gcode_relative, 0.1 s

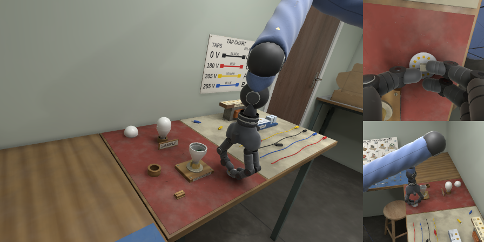R 563 -58 18, 0 0 -100, -96 28 0, 3, tips 0 -14 159, 15 13 161, -15 9 159. Base. Camera 432 504 405, 50 -78 -39, -81 -58 12

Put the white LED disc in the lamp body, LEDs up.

G91 G1 X0.7 Y0.4 Z6.4 A0.0 B0.0 C0.0 S0.0
